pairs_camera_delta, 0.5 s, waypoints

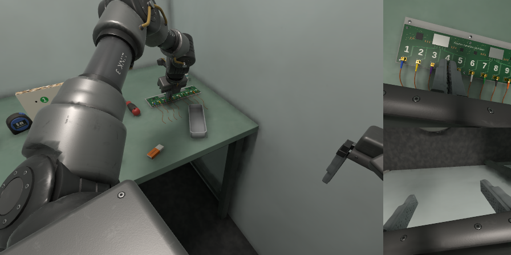R 301 123 347, 0 77 64, -64 -49 59, 110. L -101 -145 897, -25 40 88, 86 -33 39, 4. Camera 500, 0 -77 -64

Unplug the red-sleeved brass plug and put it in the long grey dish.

R: position x=+0 y=+1 z=-1 rotation rx=+0.1 ry=+0.0 rz=+0.0 | L: position x=+0 y=-10 z=-9 rotation rx=+0.6 ry=+0.0 rz=+0.2 grip=-3
